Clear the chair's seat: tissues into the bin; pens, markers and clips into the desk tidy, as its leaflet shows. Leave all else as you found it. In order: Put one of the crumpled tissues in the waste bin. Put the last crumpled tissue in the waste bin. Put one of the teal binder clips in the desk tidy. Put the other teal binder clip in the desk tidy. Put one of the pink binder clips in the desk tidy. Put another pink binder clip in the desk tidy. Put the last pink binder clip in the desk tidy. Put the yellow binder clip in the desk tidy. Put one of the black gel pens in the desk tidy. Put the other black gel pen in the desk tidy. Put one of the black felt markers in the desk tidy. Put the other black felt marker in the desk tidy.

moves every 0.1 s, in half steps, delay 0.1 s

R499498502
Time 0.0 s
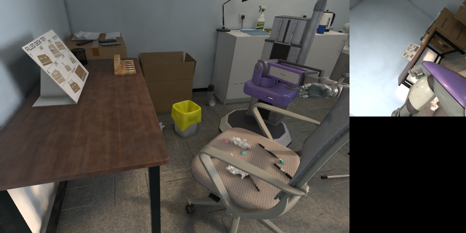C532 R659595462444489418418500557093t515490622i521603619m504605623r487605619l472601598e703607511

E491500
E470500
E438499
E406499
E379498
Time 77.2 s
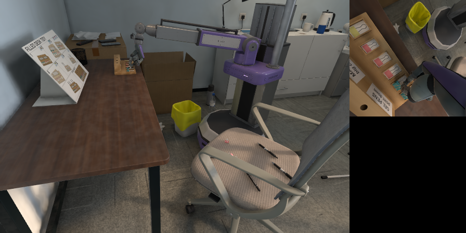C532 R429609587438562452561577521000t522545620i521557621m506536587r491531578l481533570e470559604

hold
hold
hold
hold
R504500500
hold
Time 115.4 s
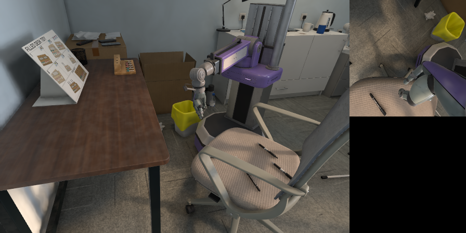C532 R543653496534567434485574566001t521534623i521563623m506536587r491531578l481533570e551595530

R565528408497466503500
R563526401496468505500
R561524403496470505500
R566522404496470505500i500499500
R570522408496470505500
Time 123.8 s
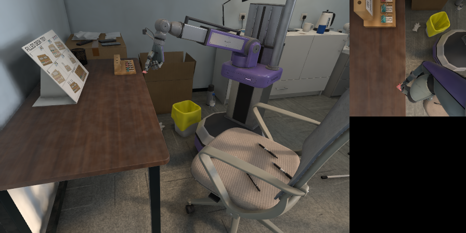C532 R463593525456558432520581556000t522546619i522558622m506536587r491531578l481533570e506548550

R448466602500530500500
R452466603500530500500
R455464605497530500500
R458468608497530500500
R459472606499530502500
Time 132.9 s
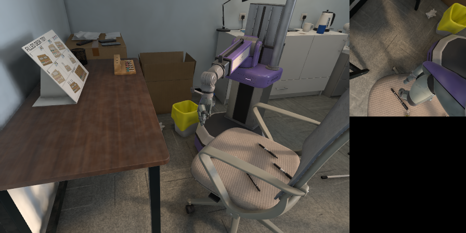C532 R544653477512567427483574565001t521534623i521564623m506536587r491531578l481533570e558593519

R593550450503470497500
R595550454503470497500
R597552458505470497500
R594554464505472497500
R585552469503476497500
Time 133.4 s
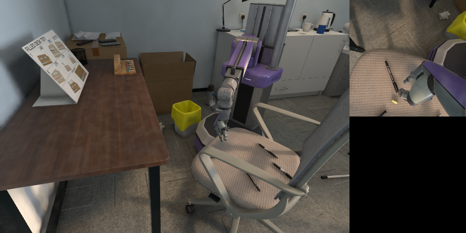C532 R571667464533570436466572561001t521534623i521564623m506536587r491531578l481533570e575605505

R558548473500484497500
R531542479
R510524488
R503508497500500500500
hold
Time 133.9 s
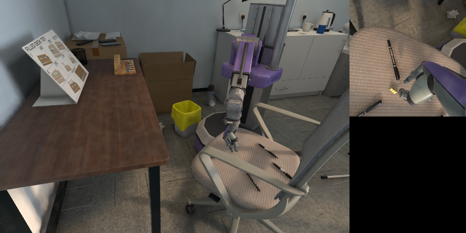C532 R582678458540569440462572558001t521534623i521564623m506536587r491531578l481533570e584615497

hold
hold
hold
R499498502
R497498503
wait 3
R504506493
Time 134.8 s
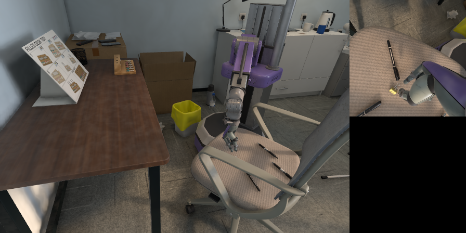C532 R582678459539570440462572558001t521534623i521564623m506536587r491531578l481533570e583615498

R507514485
R508518481500502500500
R510518482
R510516482
R509514486
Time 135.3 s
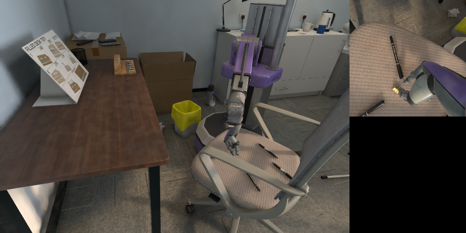C532 R584682455539570440462572558001t521534623i521564623m506536587r491531578l481533570e585619494

R506510492
hold
hold
hold
Rt500511498i500493499
hold
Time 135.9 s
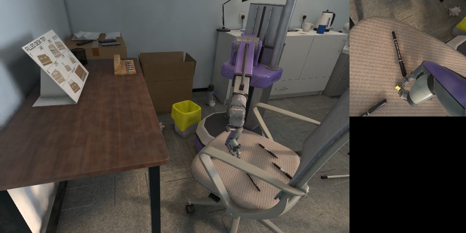C532 R585684453539570440462572558001t521534623i521564623m506536587r491531578l481533570e586621491

Rt500508498i500493499
Ri500496499
Rt500502498
Rt501504498i501496499
Rt501505498i501495499
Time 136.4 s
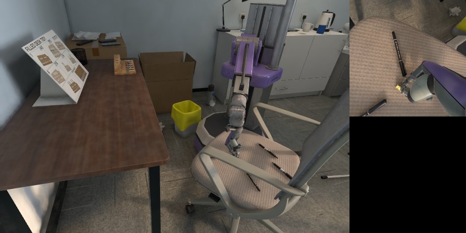C532 R585684453539570440462572558000t521543621i521557622m506536587r491531578l481533570e586621491

Rt501506497i500494498
Rt501507497
hold
hold
hold
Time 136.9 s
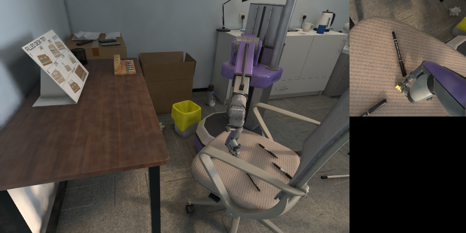C532 R585684453539570440462572558000t522545620i522557621m506536587r491531578l481533570e586621491

R499474502
R497448503
R489422504497502500500
R476402507494506501500
R457394514493512502500
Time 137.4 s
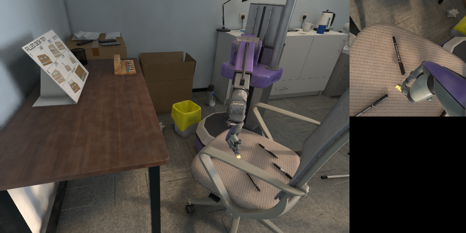C532 R584674453538569439462572558000t522545620i522557621m506536587r491531578l481533570e585612493

R441396521490516502500
R433402528487518503500
R429404533486518504500
R428408537488520505500
R423412543489522504500
